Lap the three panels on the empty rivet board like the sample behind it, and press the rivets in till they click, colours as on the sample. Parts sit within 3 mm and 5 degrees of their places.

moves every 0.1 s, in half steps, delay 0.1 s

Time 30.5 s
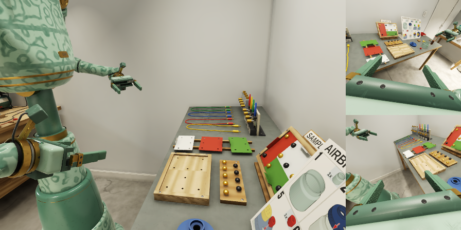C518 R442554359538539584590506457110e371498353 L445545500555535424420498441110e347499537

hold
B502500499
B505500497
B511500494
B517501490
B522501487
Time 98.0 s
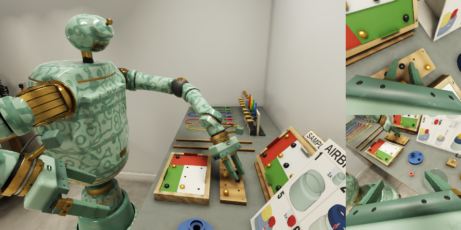C518 R456570337563567539552500415110e351546330 L552608393535581452419500441028e509543484

L498504499
hold
hold
L499502502
L500506500500500500497
L500506500
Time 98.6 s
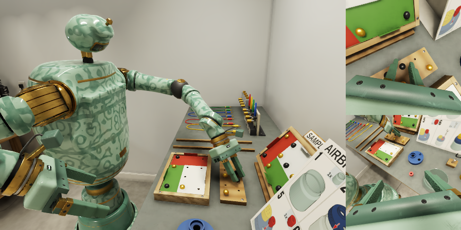C518 R456570337563567539552500415110e351546330 L552610393535581452419500441027e508545483

L500502500500500500475
hold
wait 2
L499496502
L499482502
L496464502
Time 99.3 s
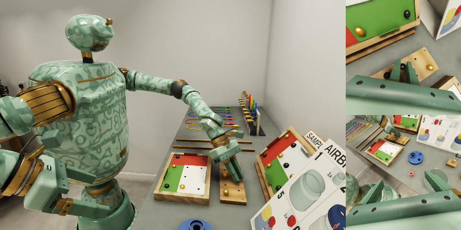C518 R456570337563567539552500415110e351546330 L552611393535581452419500441016e508545483

L477446502
L451440507
L416458515
L387482519e508470535
L373498521e505482525
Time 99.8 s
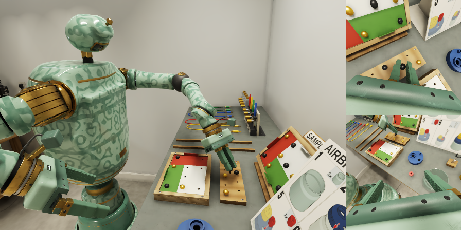C518 R456570337563567539552500415110e351546330 L543599394536580452419501441015e510537489

L369502522e503488515
L373502521e501494506
L387506519e499498494
L420518513e499510492
L458528507499500502500e498518490
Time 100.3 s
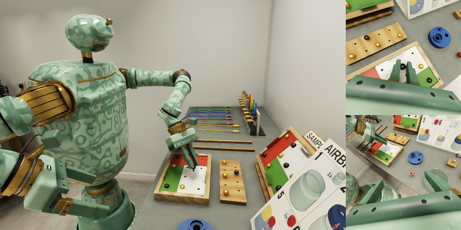C518 R456570337563567539552500415110e351546330 L512599399536580452419501441015e511534492

L485522503e498514496
Le500504500
hold
hold
L500504500
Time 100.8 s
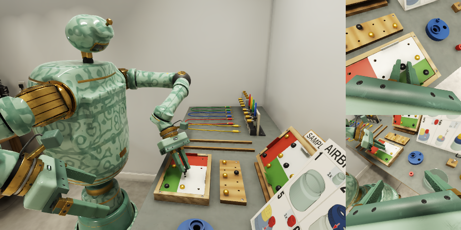C518 R456570337563567539552500415110e351546330 L506603400535580452419500441015e511536491

L501510498
L500514500
L500516500
L499514502
L498510499
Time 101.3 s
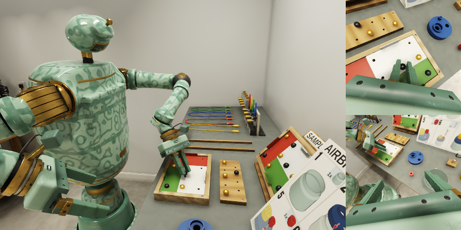C518 R456570337563567539552500415110e351546330 L506606400535580452419500441015e510538491

L500506500
L500502500
hold
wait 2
L500510500
L500520500
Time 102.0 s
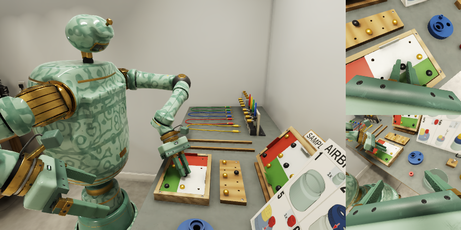C518 R456570337563567539552500415110e351546330 L506607400535580452419500441015e510540491

L500524500
L500530500502500501500
L500524500
L500514500
L500504500
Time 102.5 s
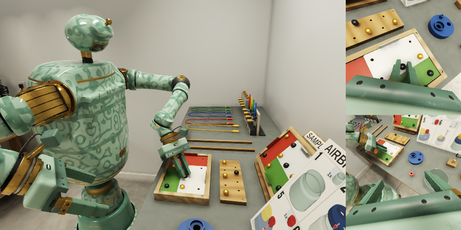C518 R455570337563567539552500415110e351546330 L506609400536579451419500441015e510541491

L499496502503500503500
hold
hold
hold
hold
L497494500500500500510
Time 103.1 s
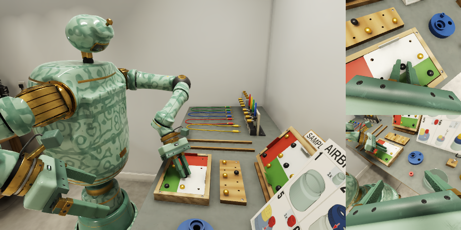C518 R456570337563567539552500415110e351546330 L506609400535581452419500441016e510541490

L499494502500500500506
L499494502
L503484500
L513468500500500500506
L550466502502496501500
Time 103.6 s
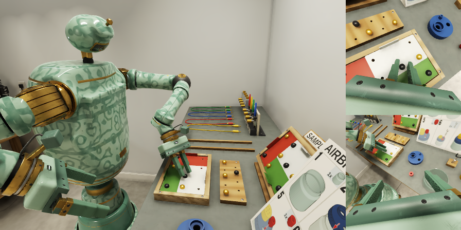C518 R456570337563567539552500415110e351546330 L507606400535581452419500441022e510539491

L588476502503492503500e503478513
L617488502505490504500e502484510
L627498502505490504500e500494500
L620514502503492503500e499510492
L601526502503492503503
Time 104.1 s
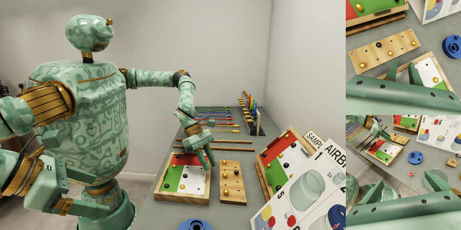C518 R456570337563567539552500415110e351546330 L532602400536583457423500436028e511535493

L563538502
L526538500
L503526500
L499510502
hold
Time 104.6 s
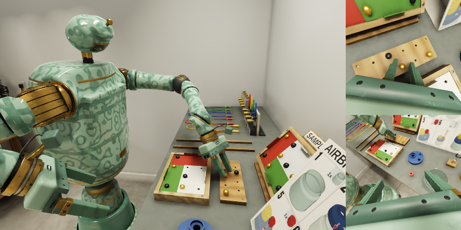C518 R456570337563567539552500415110e351546330 L543610400536584459425500434031e510540490

hold
hold
hold
L499502502500500500496
L499506502500500500494
hold
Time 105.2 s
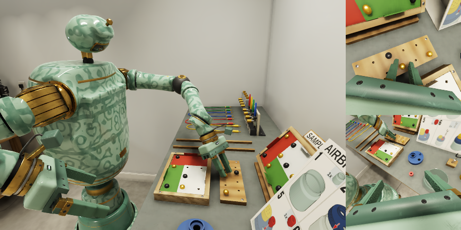C518 R456570337563567539552500415110e351546330 L543610401536584459425500434024e510541490

L500502500500500497475
hold
L500500500500500500500
hold
L500496500
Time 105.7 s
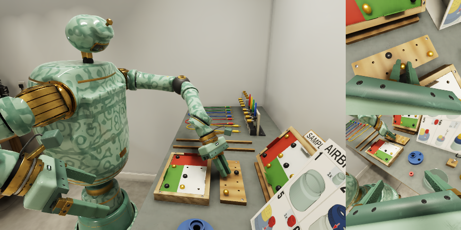C518 R456570337563567539552500415110e351546330 L543611401537584459425500434016e510541490

L500480500
L496462502
L473444511
L446440523
L413458538
